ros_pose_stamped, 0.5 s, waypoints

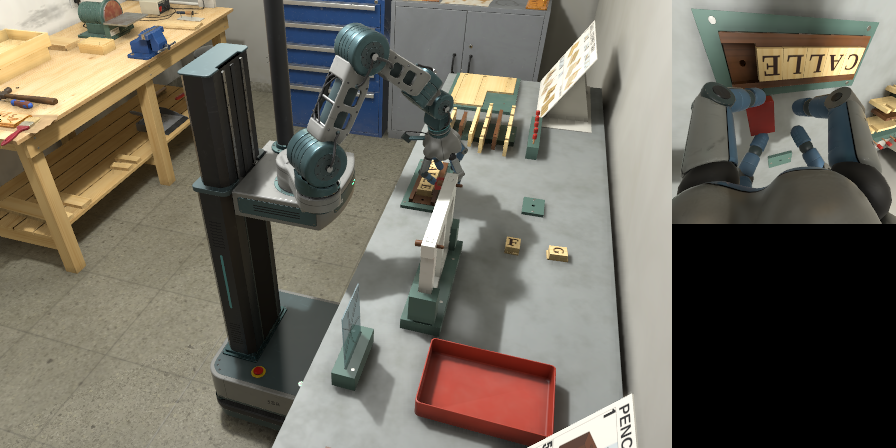R 419 212 894, 13 30 -94, 67 68 31, 53, tips 0 -45 157, 28 0 152, 0 27 153, -46 0 157. Base. Camera 608 -1211 1758, -28 75 -60, 94 33 -3
pose: {position: {x: 0.4193, y: 0.2120, z: 0.8941}, orientation: {x: 0.366, y: 0.916, z: 0.166, w: 0.006}}
gripper: {position: 0.0530}
thumb: {thumb_x: 0.0000, thumb_y: -0.0452, thumb_z: 0.1568}
index: {index_x: 0.0277, index_y: 0.0000, index_z: 0.1525}
middle: {middle_x: 0.0000, middle_y: 0.0268, middle_z: 0.1528}
ring: {ring_x: -0.0464, ring_y: 0.0000, ring_z: 0.1574}
base: {forward: 0.0000, left: 0.0000, turn_left: 0.000}

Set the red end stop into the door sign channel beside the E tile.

pose: {position: {x: 0.3621, y: 0.1999, z: 0.8705}, orientation: {x: 0.365, y: 0.916, z: 0.164, w: 0.014}}
gripper: {position: 0.0380}
thumb: {thumb_x: 0.0000, thumb_y: -0.0322, thumb_z: 0.1538}
index: {index_x: 0.0277, index_y: 0.0000, index_z: 0.1524}
middle: {middle_x: 0.0000, middle_y: 0.0265, middle_z: 0.1526}
ring: {ring_x: -0.0254, ring_y: 0.0000, ring_z: 0.1522}
base: {forward: 0.0002, left: 0.0000, turn_left: 0.000}
